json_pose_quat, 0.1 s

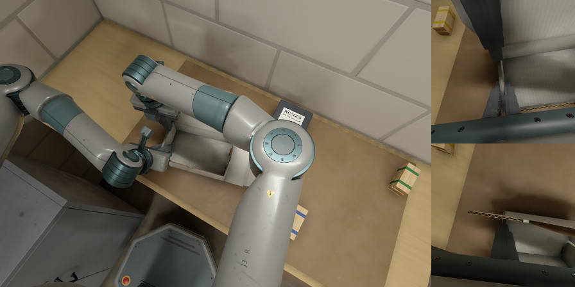R 587 98 100, 0 0 -100, 10 -100 0, 0. L 530 91 49, 53 5 -85, 10 -100 0, 8. Base. Camera 354 -175 764, 33 15 -93, 37 -93 -1
{"right": {"position": [0.587, 0.098, 0.100], "rotation": [0.000, -0.999, -0.049, 0.002], "gripper": 0.000}, "left": {"position": [0.530, 0.091, 0.049], "rotation": [0.012, -0.960, -0.047, -0.275], "gripper": 0.008}, "base": [0.000, 0.000, 0.000]}

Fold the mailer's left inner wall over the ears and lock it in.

{"right": {"position": [0.587, 0.098, 0.088], "rotation": [0.001, -0.999, -0.048, 0.001]}, "left": {"position": [0.529, 0.091, 0.049], "rotation": [0.011, -0.960, -0.048, -0.276], "gripper": 0.004}}
